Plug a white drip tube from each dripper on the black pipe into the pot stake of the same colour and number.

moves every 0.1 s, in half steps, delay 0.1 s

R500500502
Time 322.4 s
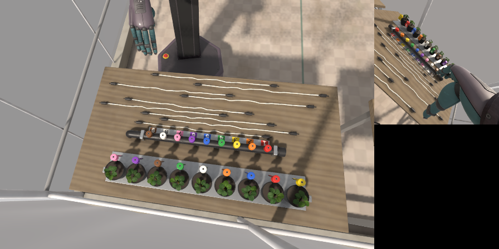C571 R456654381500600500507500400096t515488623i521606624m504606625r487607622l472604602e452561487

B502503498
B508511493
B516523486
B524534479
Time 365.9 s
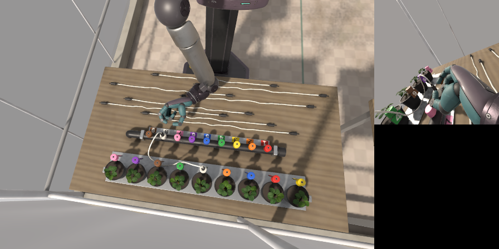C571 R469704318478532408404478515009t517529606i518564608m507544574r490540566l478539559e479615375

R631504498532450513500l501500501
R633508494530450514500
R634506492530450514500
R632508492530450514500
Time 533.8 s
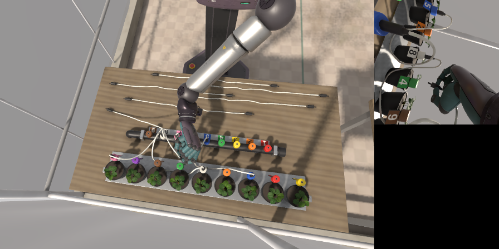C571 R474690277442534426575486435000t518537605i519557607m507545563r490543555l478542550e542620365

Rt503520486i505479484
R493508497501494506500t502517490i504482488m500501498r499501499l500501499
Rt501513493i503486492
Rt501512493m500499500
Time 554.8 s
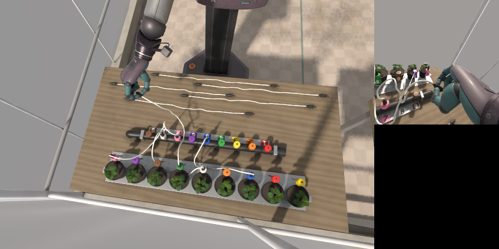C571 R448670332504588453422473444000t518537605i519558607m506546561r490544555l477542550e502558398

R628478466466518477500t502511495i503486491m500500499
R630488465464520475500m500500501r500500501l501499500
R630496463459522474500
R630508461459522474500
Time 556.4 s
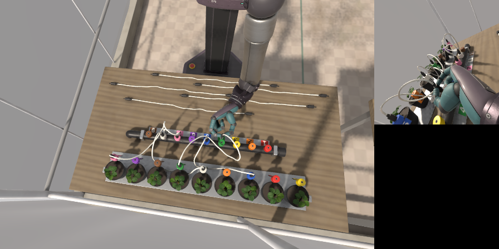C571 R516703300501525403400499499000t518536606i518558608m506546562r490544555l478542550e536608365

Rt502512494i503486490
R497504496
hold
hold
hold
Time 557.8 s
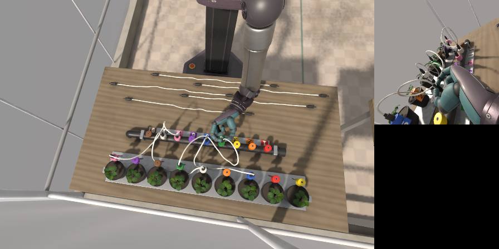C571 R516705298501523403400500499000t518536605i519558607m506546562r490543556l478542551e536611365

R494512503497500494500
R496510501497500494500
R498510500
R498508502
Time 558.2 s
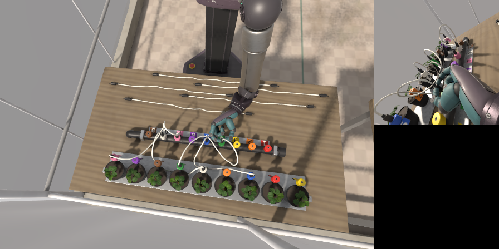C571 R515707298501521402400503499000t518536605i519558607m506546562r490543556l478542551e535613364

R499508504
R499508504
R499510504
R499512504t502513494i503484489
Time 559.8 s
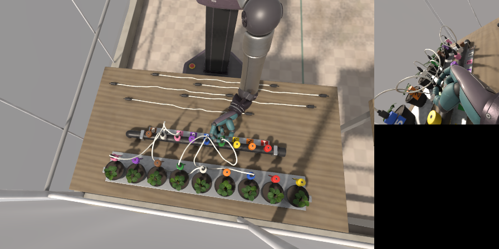C571 R515710298499520402400493500000t520538605i518559607m506546562r490543556l478542551e537619364

R507528505502526510500t502524483i508472475
R509530505503538506500t502525479i507472478
R509528505505544503500
R509524503502546502500
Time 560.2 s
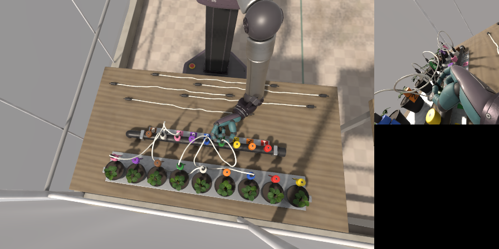C571 R515712298476520405403487522000t524540604i518560607m506546562r490543556l478542551e539625364

R507520503502544500500
R505520503502532498500
hold
Rt498522482
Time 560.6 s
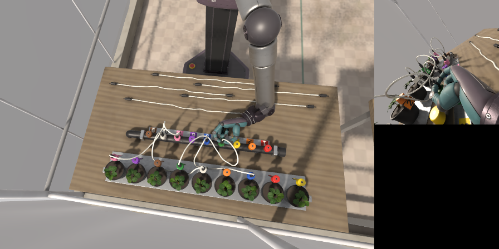C571 R515712298460520411408486538000t524541603i518561607m506546562r490543556l478542551e540630364

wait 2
R501510506
R499504504
R498498502
R496494503
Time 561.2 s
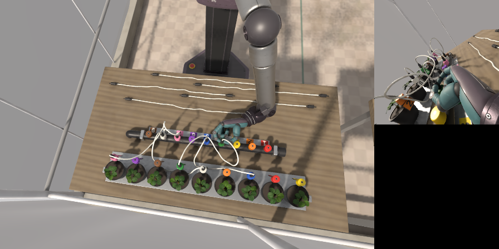C571 R515712298460521411408486538000t524541603i518561607m506546562r490543556l478542551e540629364

hold
hold
Rt500521483i507471479
Rt499518487i506474483m500500499r499501499l500501499
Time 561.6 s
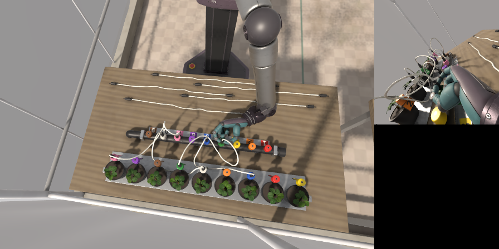C571 R515712298460521411408487538000t522540604i518561608m506546561r490543555l477542550e540628364

Rt499514490i505477486m500501498r499501498
Rt498511493i504481490
Rt498509494i503484491m501500500
Rt499505497i502492496m500499501r500500501
Rt500501500i500499500
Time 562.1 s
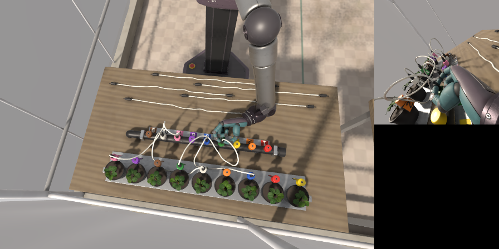C571 R515712298460521411408487538000t522538604i519560608m506546561r489544555l477543550e540628364

R498498502t500499500i499502500
Rt500497500i499504499
Rt499493501i499505499m500499503r500499502l500499501
Rt497491502i499504499m500498507r500498505l501498504
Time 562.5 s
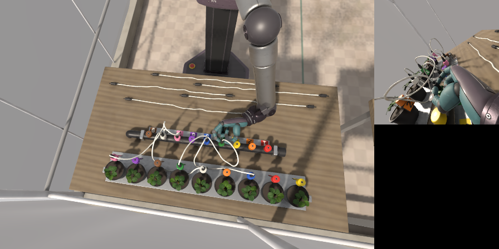C571 R515712298460521411408487538004t522535604i518564608m506545562r490543556l477543550e540628364

Rt496494502i500501500m500498508r501496505l501498505
Ri500499500m500499507r500499505l501498506
R502496512m500500506r500500502l501499503
R510492527t498500501i500499500r500500502
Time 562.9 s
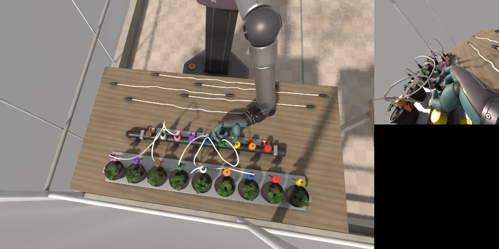C571 R515712299460521411408487538010t519529606i517565608m506543571r490541562l478540556e540628364

R517478546507496505500r500500502l500500502
R520460562518488509500t499500500m500500501l500500502e521434507
R503452570533478517500m500500501r500500502e511412508
R469460572544470521500r500500502l501500501
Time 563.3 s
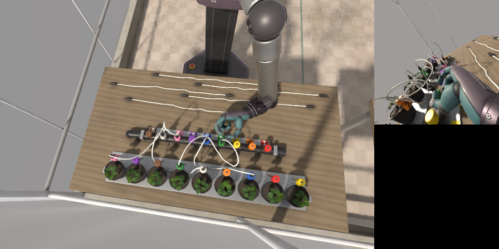C571 R518707308465527411407479530009t517529606i517565608m506543573r490541564l478540558e542618365

R427478566548466525500
R396492561550466524500r500500502l500500501
R381502557550466524500l500499501
R377506556550468524500
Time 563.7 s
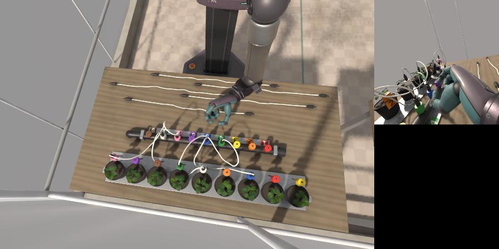C571 R504705318477549416408460502010t517529606i517565608m506543574r490541566l478539559e536606366

R377506554548468523500
R377506554548468523500
R377506554550466522500
R377508554550466524500
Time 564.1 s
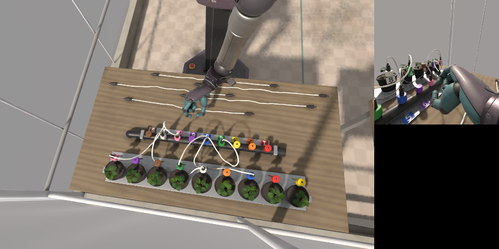C571 R480707329485572432419452467010t517529606i517565608m506543574r490541566l478539560e528601366

R379506554550466524500
R379508554548468525500e451494500
R381506553548468525500e450498502
R381508553548466523500e446502502
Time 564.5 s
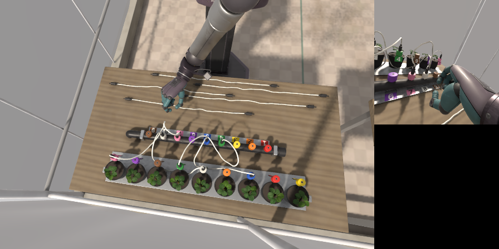C571 R462709337485585450433454442010t517529606i517565608m506543574r490541566l478539560e519600366

R381508551550466522500e448504502
R381506551550466522500e444508505
R383506551548468525500
R383508551548468525500
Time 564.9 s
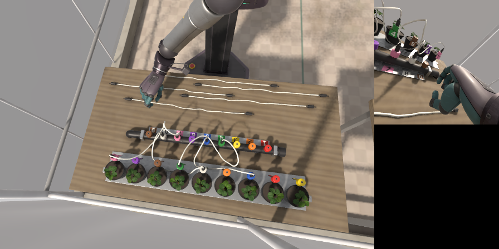C571 R441711347480594473453467418010t517529606i517565608m506543574r490541566l478539560e509601367

R384508551548468525500
R384508549550466524500e450528504
R394512545546468521500e458536501
R409518539537474518500
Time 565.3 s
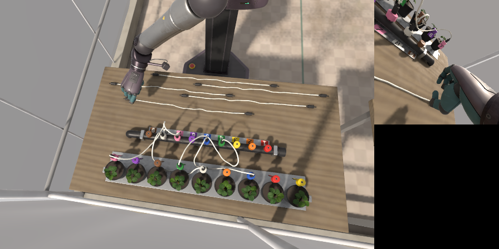C571 R420713356469595496475488404010t517529606i517565608m506543574r490541566l478539560e500605368

R431524527527482514500
R452528518518488509500
R473524508
R488514504
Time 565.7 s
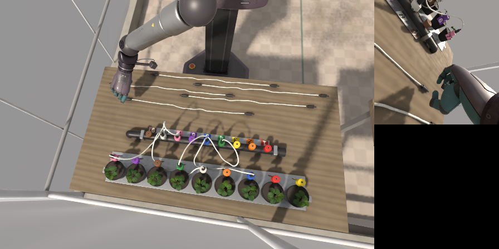C571 R410718360463593506484500401010t517529606i517565608m506543574r490541566l478539560e495612368

hold
R500500502500500502500
hold
hold
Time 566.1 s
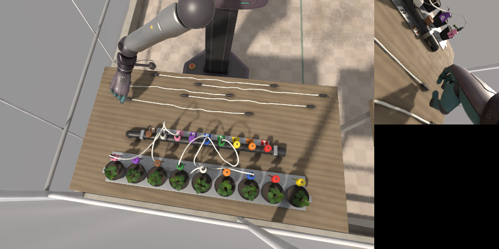C571 R409718360463593506484500401010t517529606i517565608m506543574r490541566l478539560e494613368

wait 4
R502498500
hold
hold
R504516499500500498500
R508530499
R508542499
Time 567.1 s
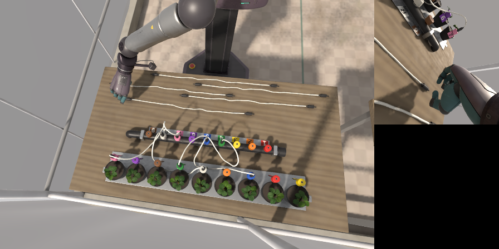C571 R410720359463593506484500401010t517529606i517565608m506543574r490541566l478539560e494614368

R506542499
R504536499
R504532499
R502526500
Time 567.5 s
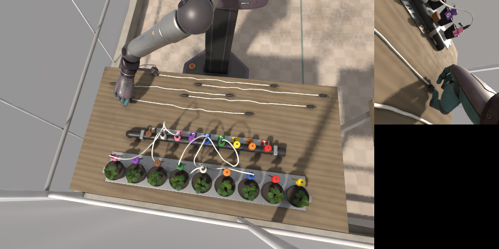C571 R411727359463593506484500401010t517529606i517565608m506543574r490541566l478539560e493619367

R502522502
R500514502
hold
hold
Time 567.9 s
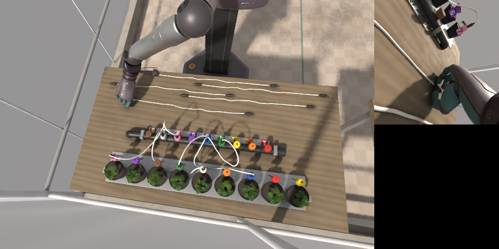C571 R411730359463593506484500401009t517529606i518564607m506543574r490541566l478539560e493621367

hold
Rt500505500i500496501
hold
hold
Ri500496500
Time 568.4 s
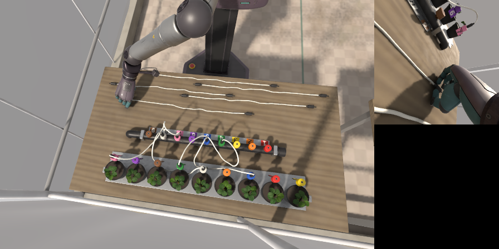C571 R411730358463593505484499401004t517534606i518562607m506543574r490541566l478539560e493621367

Rt500501500i500496501
Rt500497500i500496501
Rt501503498i501496498r500500499
Rt502516491i503486491m500500498r500500497l501501498
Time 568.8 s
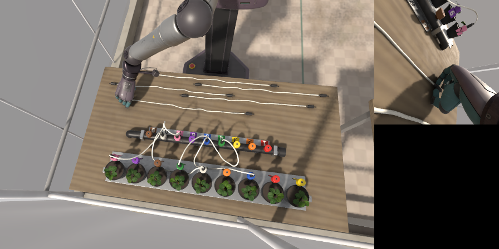C571 R411730358463593506484500401003t517533606i518559607m506543574r490541566l478539560e493621367

Rt504526482i505478483m500500497
Rt504527481i506476481m500500497r500500497l501500497
Rt504528480i506474480m500500497r500500497l500500498
Rt504526482m500500497l500500498
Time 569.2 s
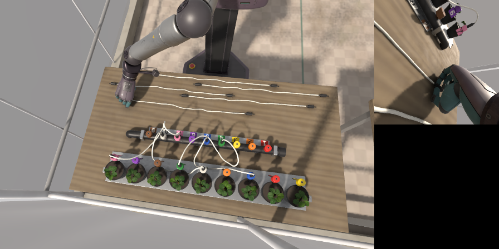C571 R411730359463593506484500401000t518538604i518559606m506543570r490541562l479539556e493621367

Rm500500497r500500497l500500498
Rm500500497l501501498
hold
Rm500500497r500501497l500501498
R500496502
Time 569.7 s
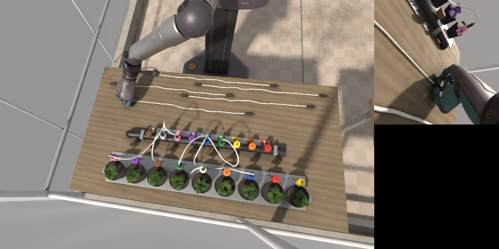C571 R411730359463593506484500401000t518538604i518559606m506543566r490541559l479540554e493621367

R500486502e510496496
R502476500i506473479m500501498r500501498l500501498e514488496
R507468493t504522485i506475482e517478495
R510470488497502496500t503518489i505478485m500501497r500501498l500501498
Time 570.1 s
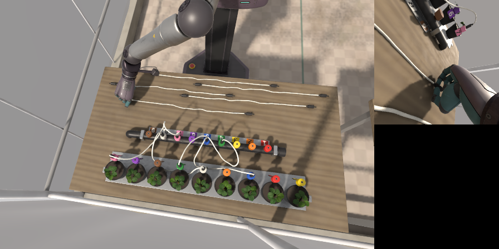C571 R411726358463593506484500401000t518538604i519559607m506544563r490542556l478542551e494619367

R512474486491508491500t502514492i504481488r499501498l500501498
R514478484481514485500t502510494i503485491m500501498
R517478479472520476500t502510495i503486492r499501499
R520474471465526471500
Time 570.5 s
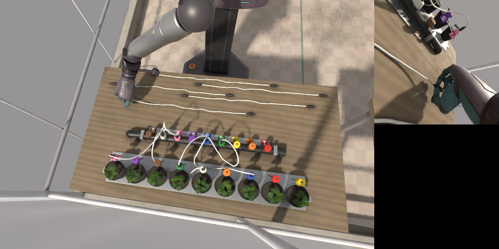C571 R414723354473596498475491404000t518536605i518558607m506545561r490543554l478543549e493614368

R527472463458530466500m500500501r500501501l500500501
R532470457456532462500
R535470454453532461500
R535470452453532461500
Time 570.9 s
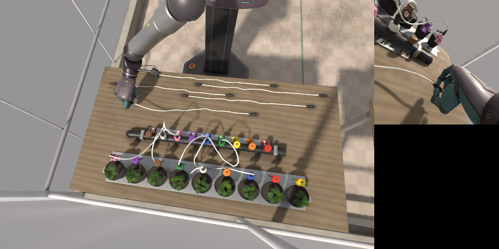C571 R419718347490597479456476413000t518536605i518558607m506545562r490544555l478543550e487607372

R537470452453532461500e484478515
R535470454456532462500e484482515
R537470454455532460500e488484512
R535470454456534462500e482484515
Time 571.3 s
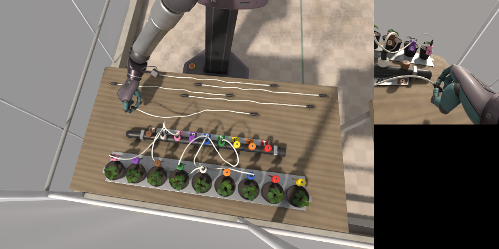C571 R426713337505588454434468432000t518536605i518558607m506545562r490544556l478543550e484603374

R535470452453534461500e484488513
R537472454453534461500
R537470452454532463500
R537472452456532462500
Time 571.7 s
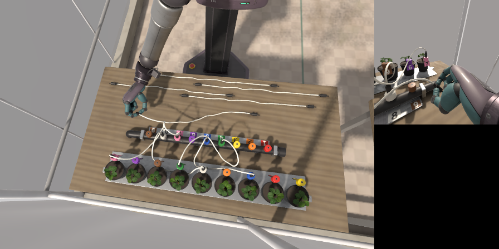C571 R433708328512570430415470456000t518536605i518558607m506545562r490544556l478543550e482601376

R537472452456532462500
R537476454453532461500
R534480458454534463500
R530492457458532464500
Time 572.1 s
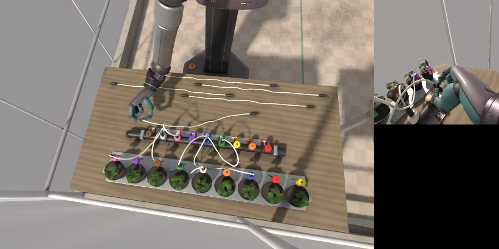C571 R439702319510546412403483481000t518536605i518558607m506545562r490544556l478543550e480602377

R523504454462528467500
R517518455470522474500
R511524464477516481500
R506522477484510488500
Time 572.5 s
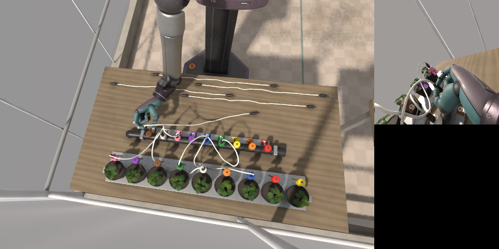C571 R442704311502526404400497497000t518536605i518558607m506545562r490544556l478543550e478608376

hold
hold
hold
hold
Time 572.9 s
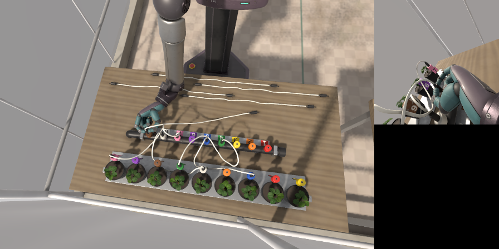C571 R442705309500523403400500500000t518536605i518558607m506545562r490544556l478543550e478611376

Rt501512495i503486491m500500501l501499500
hold
hold
hold
